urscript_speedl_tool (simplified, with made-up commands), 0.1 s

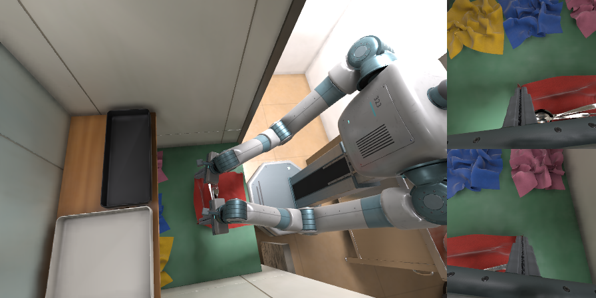R -4 997 296, -42 91 3, 8 0 100, 2. L 25 999 93, -41 91 -5, -14 0 99, 2. Base. Camera 1850, 11 91 40, 99 -12 0

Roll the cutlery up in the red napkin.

right: speedl(in_tool([-0.074, 0.015, -0.091, -0.01, 0.49, 0.08]), a=5)
right: rq_move(249)
left: speedl(in_tool([-0.055, -0.008, -0.073, 0.03, 0.53, 0.01]), a=5)
left: rq_move(251)
set_base([0.000, 0.000, 0.00])
